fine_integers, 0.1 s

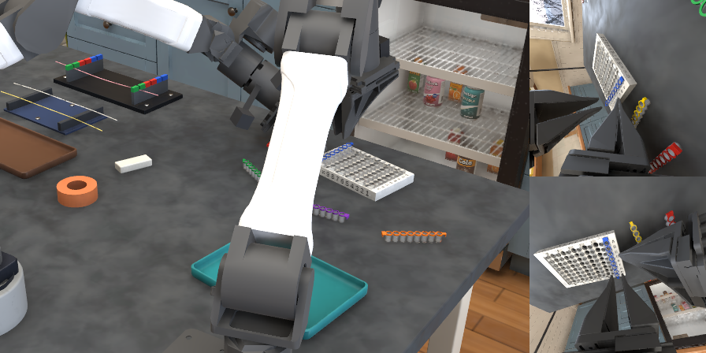R 536 -174 50, 21 -6 -98, 34 94 2, 13. L 520 -148 22, 17 -83 -53, 3 54 -84, 0. Camera -423 -554 510, 78 41 -47, 48 -88 4
53551,-17402,5003,5052,28790,-318,1337,51968,-14801,2198,-861,26082,-14330,0

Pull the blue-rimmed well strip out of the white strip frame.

52839,-17286,4234,5039,28981,-432,1337,51670,-14652,2201,-843,26074,-14282,0
